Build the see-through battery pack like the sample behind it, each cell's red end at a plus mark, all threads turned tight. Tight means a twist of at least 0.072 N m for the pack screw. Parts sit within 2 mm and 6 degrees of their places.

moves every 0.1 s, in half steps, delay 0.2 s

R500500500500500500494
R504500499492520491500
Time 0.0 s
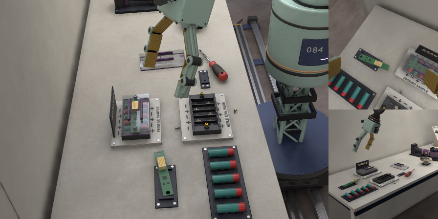C542 R489669462469589467456517588176e570507547

R514504496482550478489
R523506495477570468500
R525506493475576465494
R523504495475576465500
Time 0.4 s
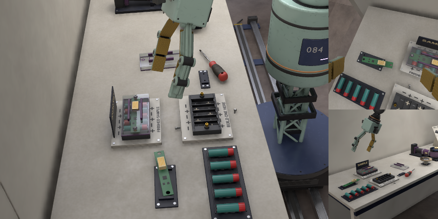C542 R492670462471590467488531594165e571507547

R523504495476576463494
R523506493478576464500
R523506493478576464494
R523504493478576462500
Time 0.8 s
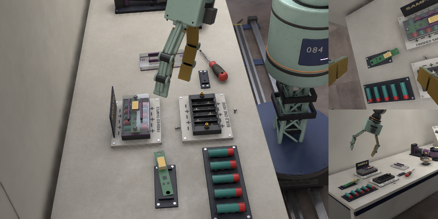C542 R497671460476591466549542577153e571507547

R523504495480576462494
R523504495480574462500
R523506493480574462494
R521506494481574460500
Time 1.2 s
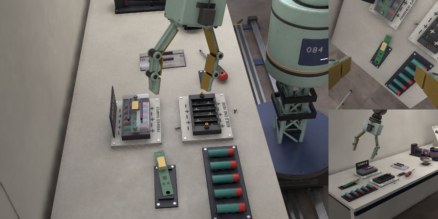C542 R502672459481591465591530529142e571507547

R523506495483574461494
R523504495485576460500
R523504495485576460494
R523504493485576460500
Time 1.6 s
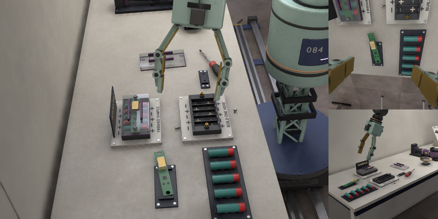C542 R506674458485591462597507478131e571507546

R523506495485574460494
R523504495486574458500
R521506494486574458494
R521504494488574457500
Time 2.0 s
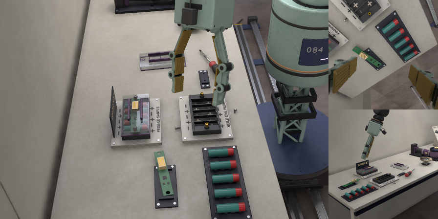C542 R511675457491591459561473426119e571507546

R523504495490574457494
R523506495491574455500
R523506495491574455494
R521506494491574455500
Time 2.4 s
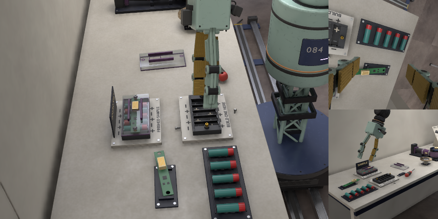C542 R516676455495590456501456410108e570507546

R523504495491574455494
R523504495492574453500
R523506495493572454494
R521506494493572454500
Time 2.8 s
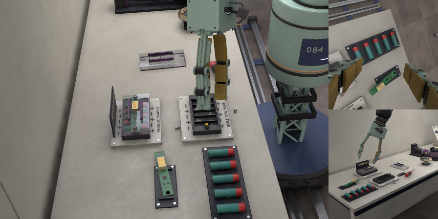C542 R520677454498588452447459426097e570508546

R521506494494572452495
R520504496495568455500
R520504496497564457500
R516502497497546470500
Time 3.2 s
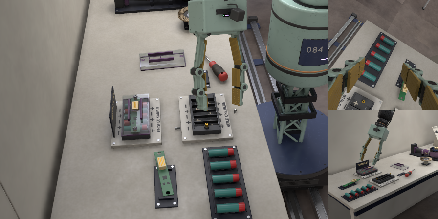C542 R525678453502585448404486475086e569508545

R507502498498520485500
hold
hold
hold
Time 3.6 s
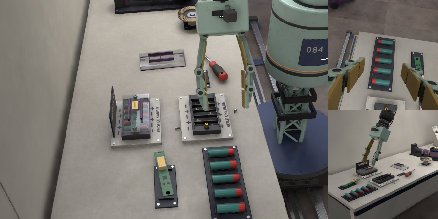C542 R527678452502585447400500496086e569508545

R500504500
R500516500e500516500
R500530500e501532503
R500544500e500544500
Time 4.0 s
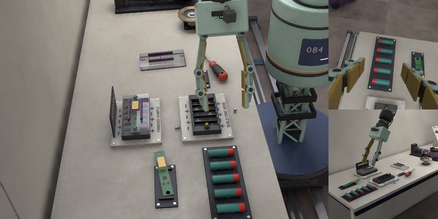C542 R527680452503585447400500495086e569509545

R500552500e495548496
R500556500e494548494
R500548500e497544497
R500538500e502540501
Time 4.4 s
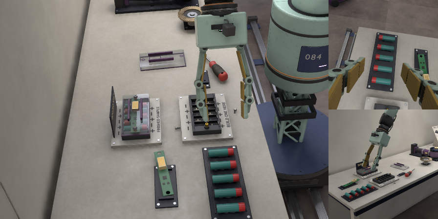C542 R527691452503585447400500495086e568520544

R500536500e503540503
R500540500e501542503
R500542500e502542501
R500542500e500542500
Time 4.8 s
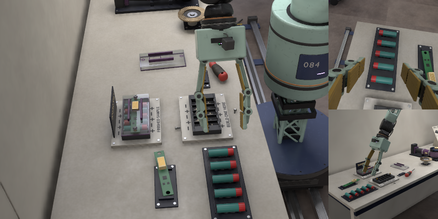C542 R527699452503585447400500495086e568528544

R500540500e502540501
R500532500e506536506
R500518500e508524509
hold
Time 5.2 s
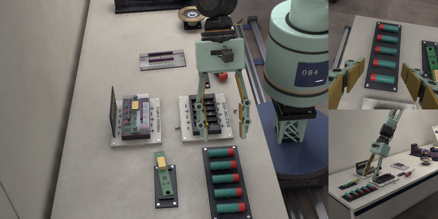C542 R527708452503585447400500495086e568537544

hold
hold
R500502500
hold
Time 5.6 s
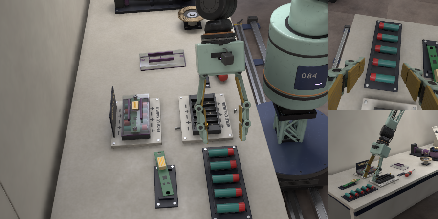C542 R527708452503585447400500495086e569538545

R499512502
R496532505
R494548506
R494550506
R496546505499502502500
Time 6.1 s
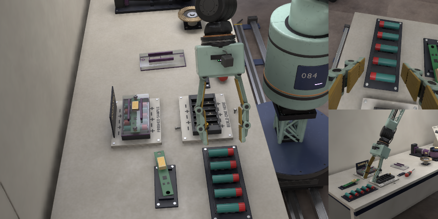C542 R527712453503585447400500495086e566541542

R497540501
R500528500
R500514500
hold
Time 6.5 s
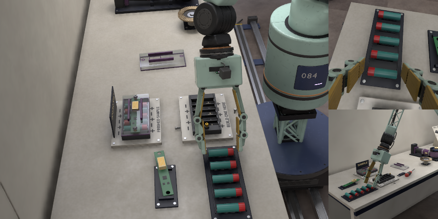C542 R526722454502584446400500496086e561545537

R499500502500500500460
R500500500500500500460
R500500500500500500460
R500500500500500500460
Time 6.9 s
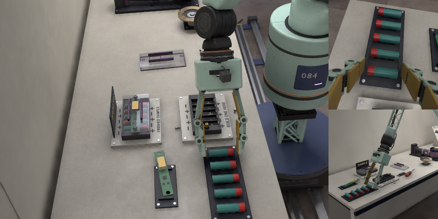C542 R526722454502584446400500496086e561545537

R500500500500500500490
R500500500500500500490
R500500500500500500490
hold
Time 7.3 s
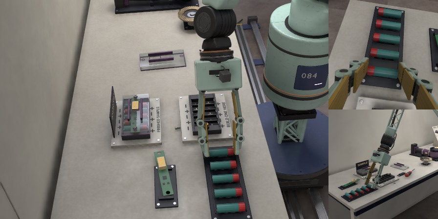C542 R526722454502584446400500496069e561545537

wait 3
R499468504
R498438514
R492434552503500499500
R483456587503500499500
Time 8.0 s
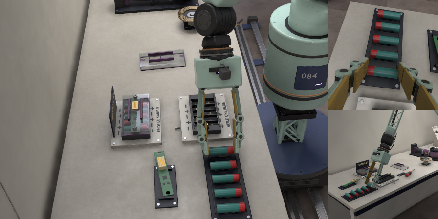C542 R526716455502584446400499496069e564542542

R479476613503498499500
R477488621
R477498621506500500500
R479498621
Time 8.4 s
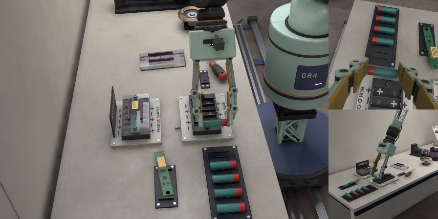C542 R522709476502584446400499495069e565535558

R481500615509500499500
R482508603
R488524572
R494534538
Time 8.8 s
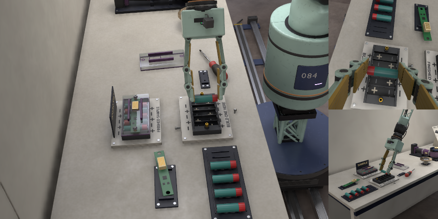C542 R517709500502585448400500496069e563532571

R498528512
R501512504504500501500
hold
R500500500
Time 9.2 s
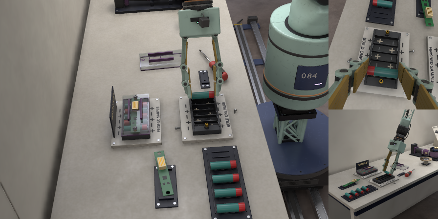C542 R517713505502586450400500496069e559534571

R501502498
R498512499
R498520499
R498522499
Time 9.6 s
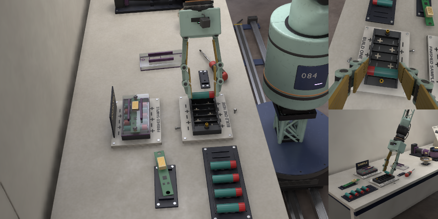C542 R517714505502587450400500496069e560534571

R500516500500500500510
R500510500
hold
hold
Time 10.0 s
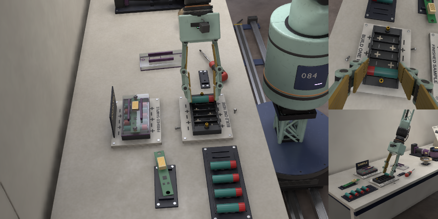C542 R516718505502586450400500495072e556536569

hold
hold
R500466494
R502438480
R512444441
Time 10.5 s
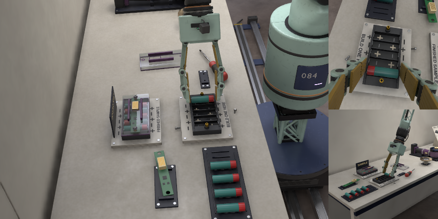C542 R516716504502586450400500496079e558535569

R515476398498498499503
R521498372
R521504372494498500504
R522510371
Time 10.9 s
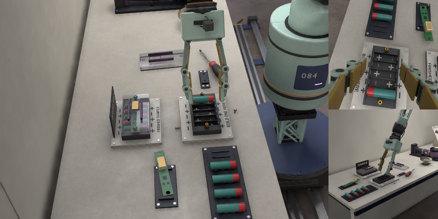C542 R519708486503587450400500495082e566533563

R521512372492498500500
R522510375492496500500
R519510378
R517506392492498500500
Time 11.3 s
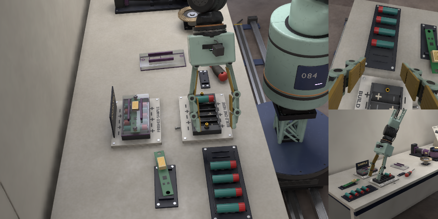C542 R523711463504586449400500493083e566537551

R514504414492500500503
R507502452494500500500
R503500482
hold
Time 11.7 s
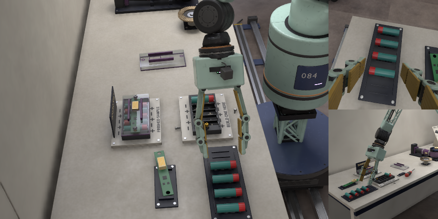C542 R527712442504585447400500492086e566543537

hold
hold
hold
R500522500498502499500
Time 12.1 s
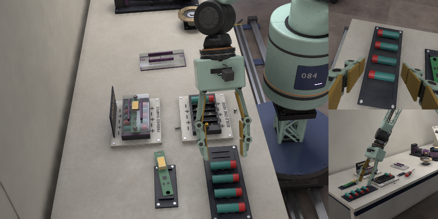C542 R527712442504584446400500492086e566543537

R499542502498504499500
R497554501500504500500
R499542504499504502500
R499526502
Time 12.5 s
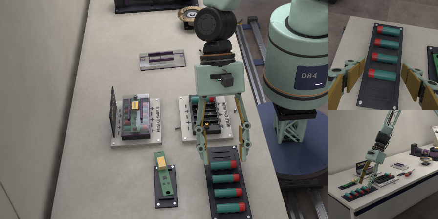C542 R527719442503584445400500494086e563547533

R499508502500502500500
hold
R500500500500500500460
R500500500500500500460
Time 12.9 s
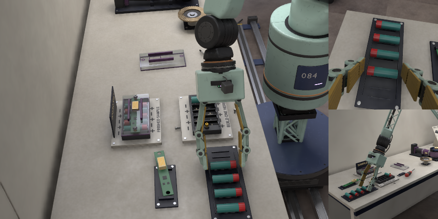C542 R526722442502583445400500496086e561548531

R500500500500500500460
R500500500500500500460
R500500500500500500490
R500500500500500500490
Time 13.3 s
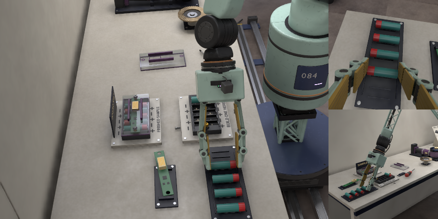C542 R526722442502583445400500496069e561548531

R500500500500500500490
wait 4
R502468501
R501436504501496503500
R499430525502480507500
R492452539502460513500
R489474547501438517500
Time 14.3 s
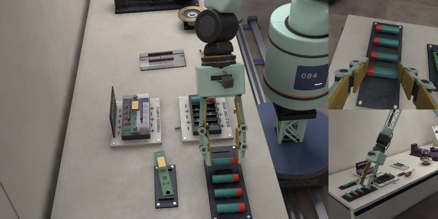C542 R527714443502584445400498493069e566542538

R492486546502424521500
R490496545503420524500
R491498550503418524500
R491498554505418525500
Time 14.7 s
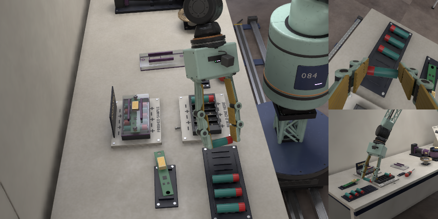C542 R525708452514585450415484449069e562541544

R491500554505416523500
R490498553508416521500
R490500553509416519500
R492500552512416516500
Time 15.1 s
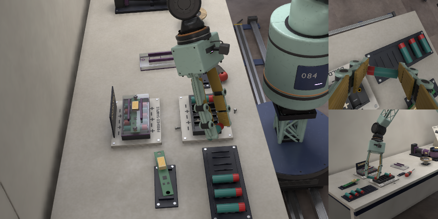C542 R523707464525590464463474411069e559542546

R492500552514416517500
R491500550517416514500
R490500551517416512500
R490500551520416508500
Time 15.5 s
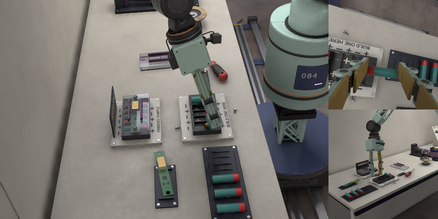C542 R521707475529595487524479405069e558544542

R493500550525416508500
R492500546528416505500
R491500541531416501500
R492502537535418501500
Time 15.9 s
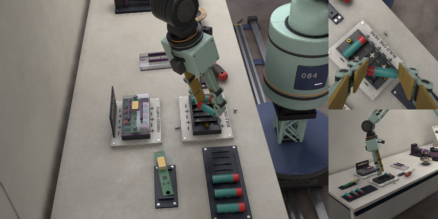C542 R519707485522596516575493435069e561547535

R494502534536422499500
R493506536537432497500
R492514539533448496500
R495530530522470496500
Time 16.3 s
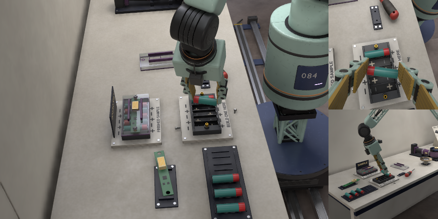C542 R518707493505589545599501486069e565552523

R499540516
R500530506
hold
hold
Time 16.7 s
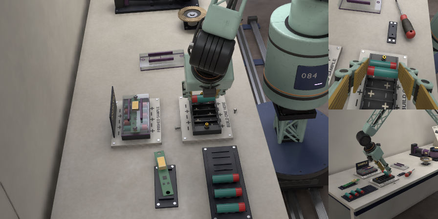C542 R517713498498582557600500504069e564557516

hold
R500510500498500499500
R500520500
R500524500
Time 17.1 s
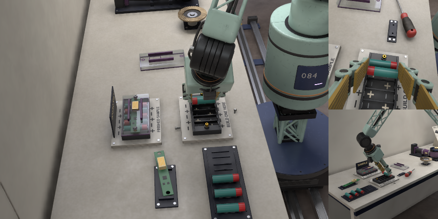C542 R517713499498583556600500504069e564557516

R502518501500500500510
hold
R500504500
hold
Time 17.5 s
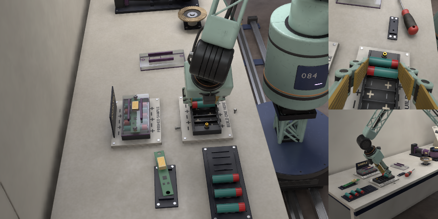C542 R517718499498583556600500504072e563558515

hold
hold
R502466494
R502438486497504501500
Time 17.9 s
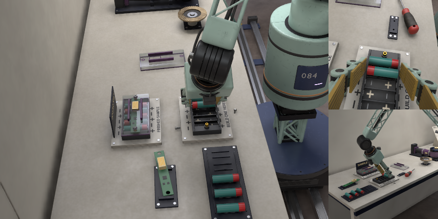C542 R517718499498583556600500504079e562559515

R506442473484526503500
R505472458473548506500
R506490454467568506500
R509496450465578506500
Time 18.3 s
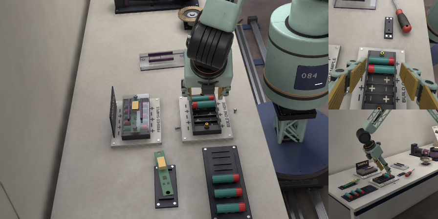C542 R518708493504588547599503487079e565552522

R506500447464584501500
R510502442467586498503
R509504438470586495500
R510502434473588494500
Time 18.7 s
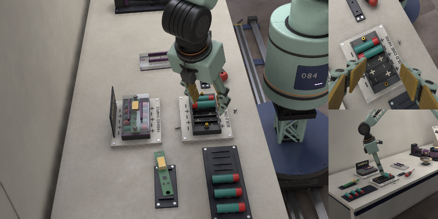C542 R520708482520596518575497434079e561548532

R508502435478588491500
R508504435481588488500
R508506433482588484500
R510502434485588483500
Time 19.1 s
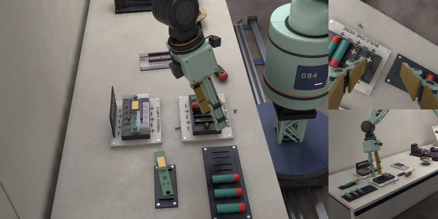C542 R522709468528595489521483404082e558546538

R510502434487588481500
R510504434490588480503
R509504432490588478500
R509504432493586477500
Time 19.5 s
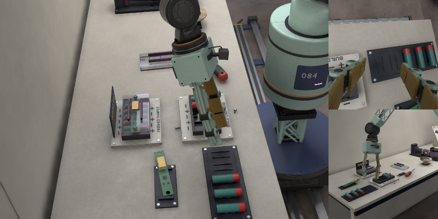C542 R524709454525590465458478412082e559545539

R508502433493586475500
R507502437494586473500
R508502448496584474500
R506504454495576475500
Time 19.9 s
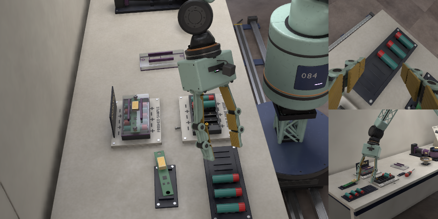C542 R526710440514586450411488455085e563545536

R507508458497550484500
R505512464496522492500
R503510476
R500502492498502499500
